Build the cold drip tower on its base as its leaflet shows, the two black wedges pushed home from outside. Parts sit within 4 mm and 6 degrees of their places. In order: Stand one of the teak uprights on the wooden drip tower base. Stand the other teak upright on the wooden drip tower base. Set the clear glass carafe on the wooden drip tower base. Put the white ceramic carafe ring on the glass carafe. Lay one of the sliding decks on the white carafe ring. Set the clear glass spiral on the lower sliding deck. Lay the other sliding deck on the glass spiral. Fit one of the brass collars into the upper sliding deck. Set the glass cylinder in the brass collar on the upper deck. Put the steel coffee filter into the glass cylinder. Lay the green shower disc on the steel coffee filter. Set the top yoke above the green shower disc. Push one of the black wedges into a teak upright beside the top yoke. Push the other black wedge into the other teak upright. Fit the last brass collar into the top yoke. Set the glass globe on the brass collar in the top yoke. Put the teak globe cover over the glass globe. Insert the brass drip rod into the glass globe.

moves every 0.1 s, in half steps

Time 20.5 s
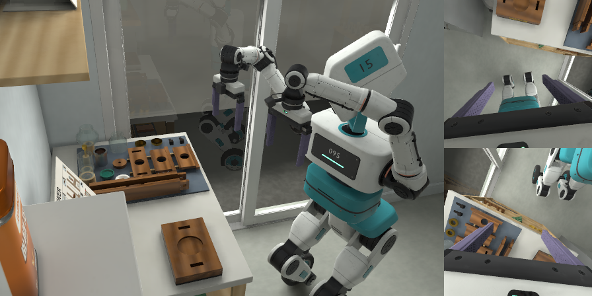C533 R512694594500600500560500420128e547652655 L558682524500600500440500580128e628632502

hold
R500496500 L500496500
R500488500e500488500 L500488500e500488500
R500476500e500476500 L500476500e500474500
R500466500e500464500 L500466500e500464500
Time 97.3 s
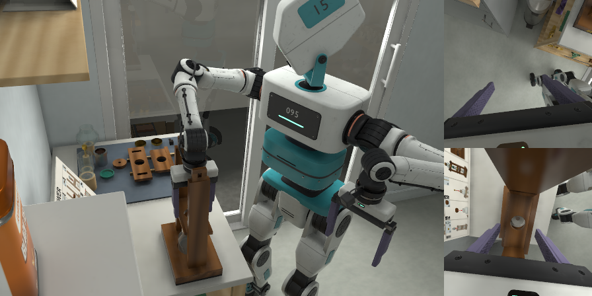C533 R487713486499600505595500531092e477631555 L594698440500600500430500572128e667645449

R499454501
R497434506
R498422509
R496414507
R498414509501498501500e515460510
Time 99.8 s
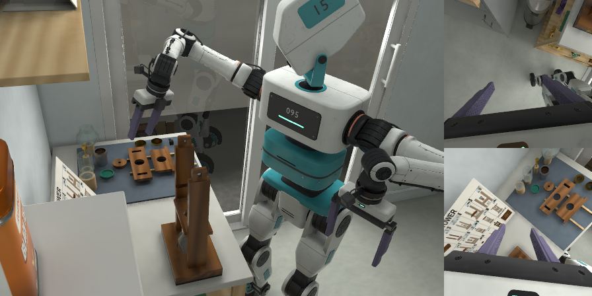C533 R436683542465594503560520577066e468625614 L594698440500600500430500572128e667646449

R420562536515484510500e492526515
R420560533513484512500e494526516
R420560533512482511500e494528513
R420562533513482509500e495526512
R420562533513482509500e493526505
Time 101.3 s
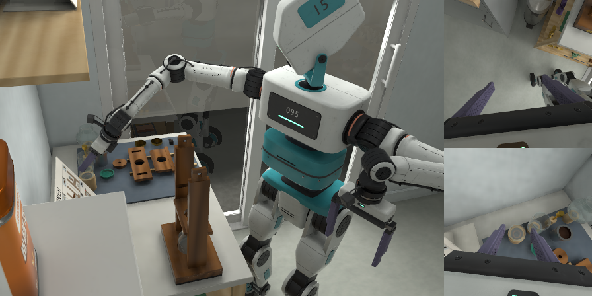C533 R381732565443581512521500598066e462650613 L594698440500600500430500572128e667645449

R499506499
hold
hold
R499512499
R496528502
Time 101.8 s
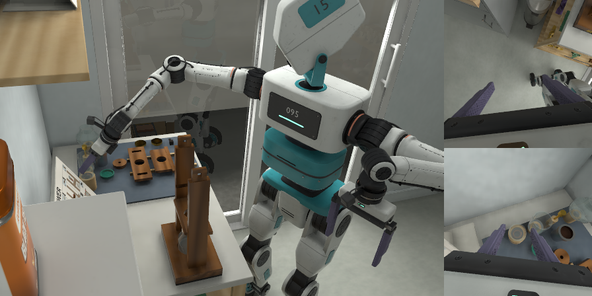C533 R381734565442581512521500598066e462650613 L594698440500600500430500572128e667645449

R495536503
R495536503
R494530500
R494526500
hold
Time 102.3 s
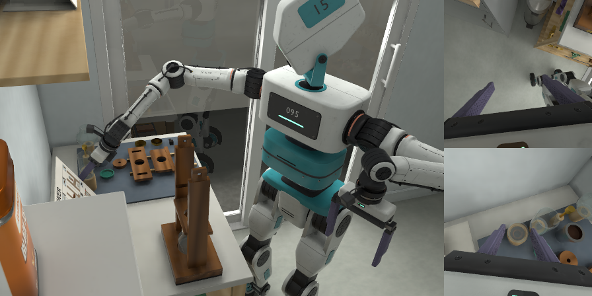C533 R379742566442581512521500598066e461654610 L594698440500600500430500572128e667645449

R500504500
hold
hold
R500500500501500501492
hold
hold
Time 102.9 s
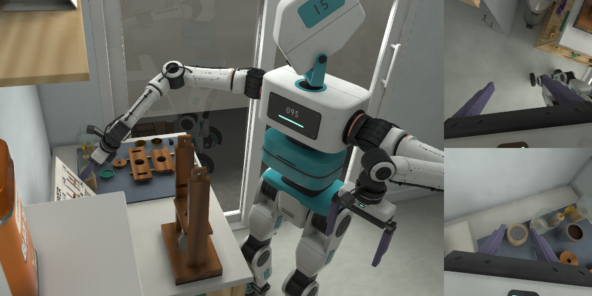C533 R379742566442580513521500598066e461655610 L594698440500600500430500572128e667645449

hold
R500500500500500500492
hold
R500500500499500499492
hold
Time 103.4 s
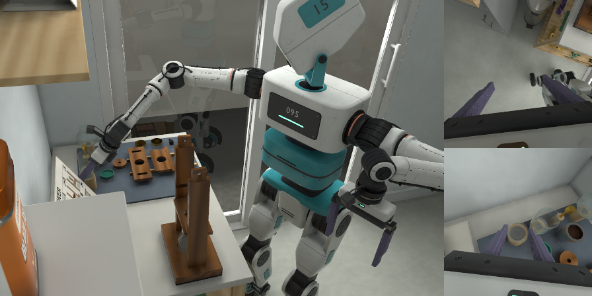C533 R379742566442581512521500598053e461655610 L594698440500600500430500572128e667645449

R500488500
R500468500
R500444500e500474508
R501426499
R511422497
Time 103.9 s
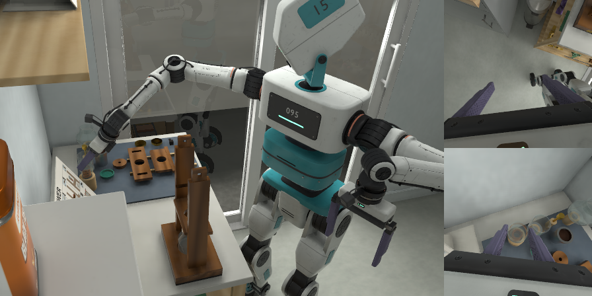C533 R379731566442581512521500598053e462650613 L594698440500600500430500572128e667646449

R528430493
R553448488501500499500
R578470481503498497500
R595484478503498497500
R601488477501498496500e507486517
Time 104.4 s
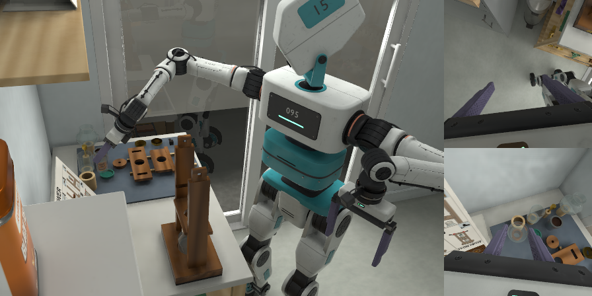C533 R399718561443581512519499598053e464645620 L594698440500600500430500572128e667645449

R604488477503498494500
R604488477503498494500
R603490474503498494500
R605490476503498494500
R605488476500496494500
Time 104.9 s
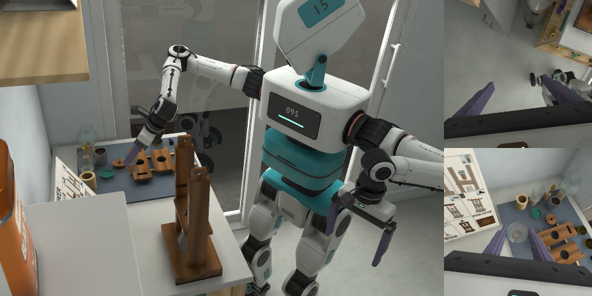C533 R424715555446583512517497599053e464643621 L594698440500600500430500572128e667645449

R604488477500496494500e499478475
R605488476503498494500e494476462
R605488476503498494500e493480454
R603490474503498494500
R603490474501498496500
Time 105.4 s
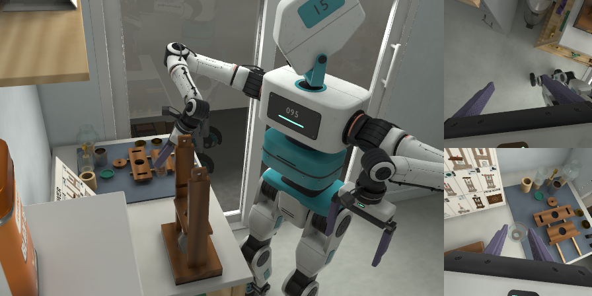C533 R452711549449585511513496599053e463637611 L594698440500600500430500572128e667645449

R603488471501496496500
R601488464501494496500
R600486458501492496500e509470406
R595484451500490497500e518466401
R590482444499488499500
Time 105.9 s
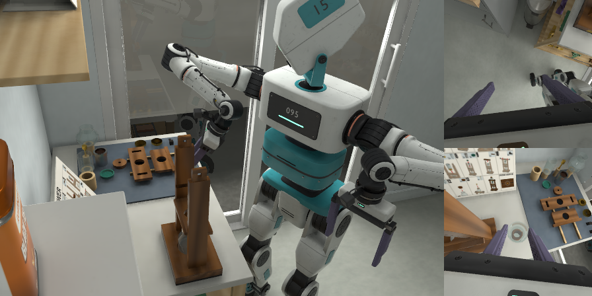C533 R481706537450586507505495600053e465630588 L594698440500600500430500572128e667645449

R586482434500486500500
R578480425499484501500e544468400
R567478415497480503500e556454413
R556476410496478504500e554464428
R544476405495476506500e547482438
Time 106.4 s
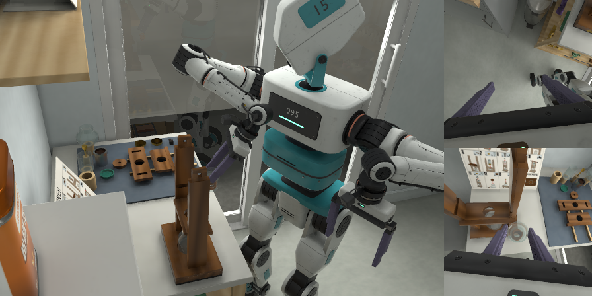C533 R500700515446584497488496599053e478621562 L594698440500600500430500572128e667645449

R527478401493474507500e535492451
R507480402493474507500e526498465
R482488415495480506500e510504482
R457500434495486503500e494510500
R442508454496492502500
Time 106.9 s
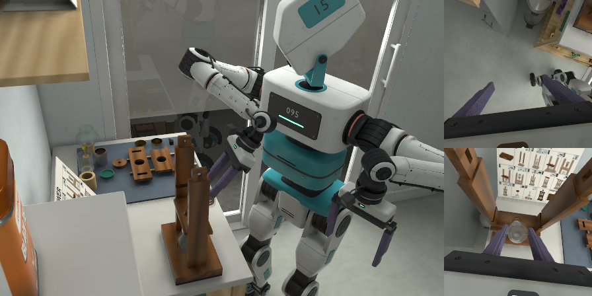C533 R498697494444581484471499596053e483621554 L594698440500600500430500572128e667645449

R437510471
R442510481
R452510484
R468508490
R486502495
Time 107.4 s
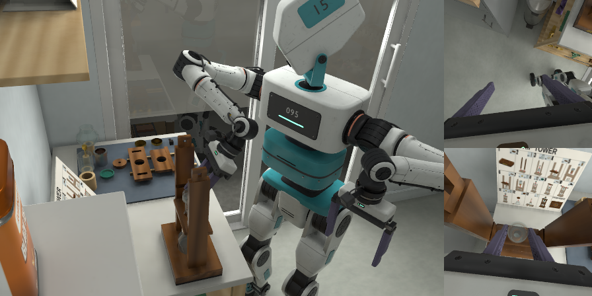C533 R484700488444581483470500595053e479625557 L594698440500600500430500572128e667645449

hold
hold
R502508504
R502516507
R500522506
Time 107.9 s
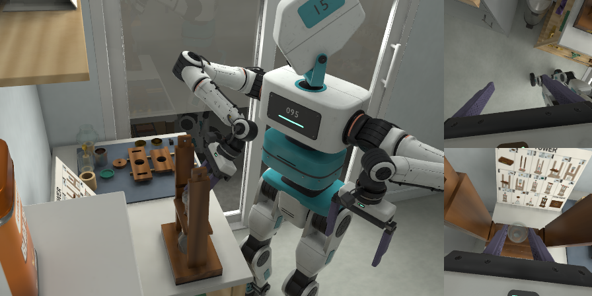C533 R484702489444581483470500595053e478625557 L594698440500600500430500572128e667645449

R500522503
R500514500
hold
hold
R500512500
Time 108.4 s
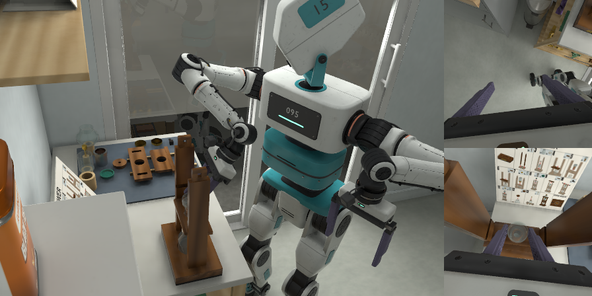C533 R484705489444581483470500595053e478627557 L594698440500600500430500572128e667645449

R500526500
R500532500
R500532500
R500530500e502510491
R501526501
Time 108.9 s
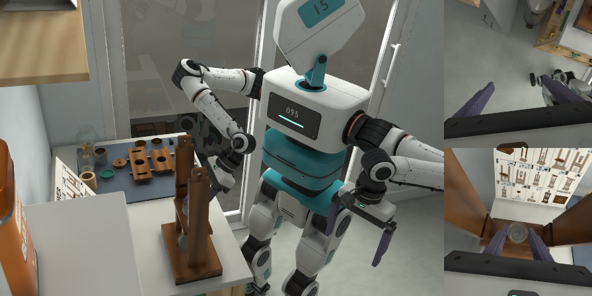C533 R484714489443581483470499595053e478631555 L594698440500600500430500572128e667645449

R500514500
R500504500
hold
hold
R500500500500500500513
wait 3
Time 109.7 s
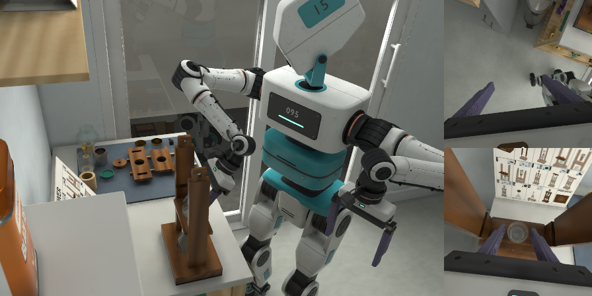C533 R484715489443581482470500595066e478632554 L594698440500600500430500572128e667645449

hold
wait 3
R506480503500500500526
R514462505
R532464510
R549478517501500499500
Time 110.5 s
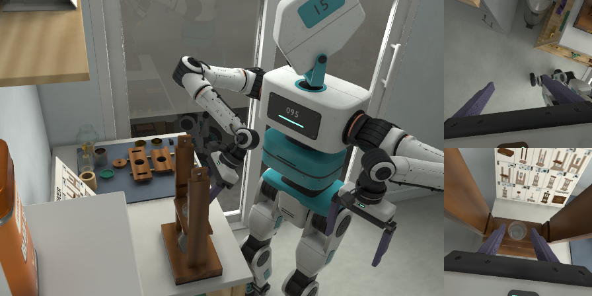C533 R488709490444581482470500595070e479629555 L594698440500600500430500572128e667645449

R564488530503504497500
R571496547504508496500
R556500572508514491500e508490497
R534498592512522487500e492490517
R506498602513528485500e471496541
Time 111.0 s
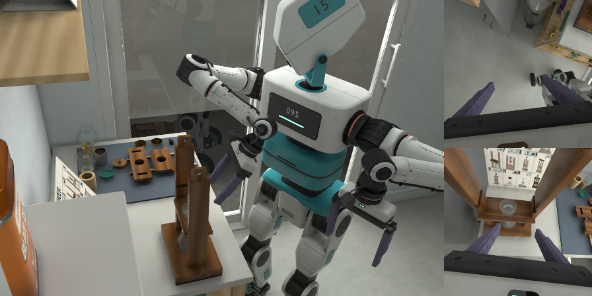C533 R503707506448585492480496598092e481626554 L594698440500600500430500572128e667646449

R485500604515530484500e458502559
R472502604513532482500e453504573
R465502600512534484500
R456504592509536487500
R447508584506536490500
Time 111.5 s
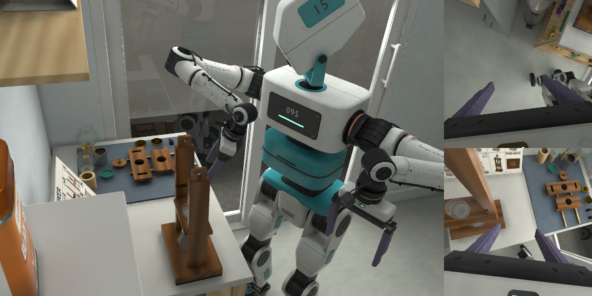C533 R495708533462591515509488599092e469628574 L594698440500600500430500572128e667645449

R438510576502536491500
R430512566500536494500
R424516555497536497500e487520593
R419518546494536500500
R419518546493536502500
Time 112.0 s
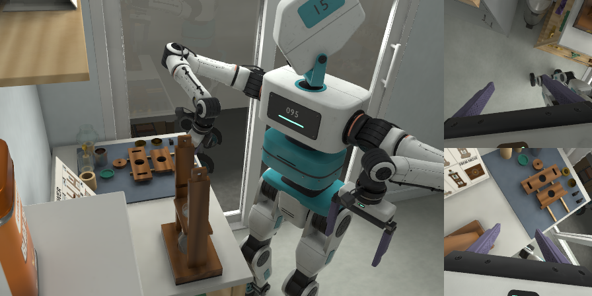C533 R475711550474594524541488590092e463634602 L594698440500600500430500572128e667645449

R422522548492536503500
R427526555492536503500
R433528560492536500500
R439532569492536500500
R448536577492534500500
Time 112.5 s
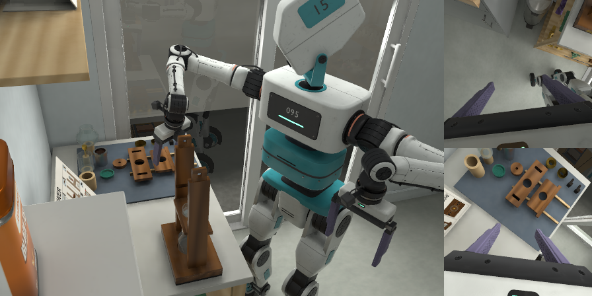C533 R458718564482595524567495574092e466644625 L594698440500600500430500572128e667645449

R458538583490534499500
R465538587489532498500
R473540591489530498500
R480540592489528498500
R488540594490526496500
